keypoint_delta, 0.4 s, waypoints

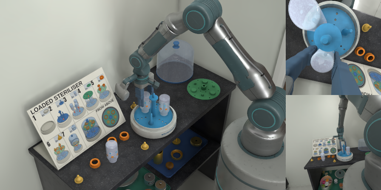R -16 1172 1309, 0 100 0, -69 0 -72, 47. Base. Camera 2101, -1 65 76, 100 1 0

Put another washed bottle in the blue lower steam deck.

R500498499509501510490501491 B500500500
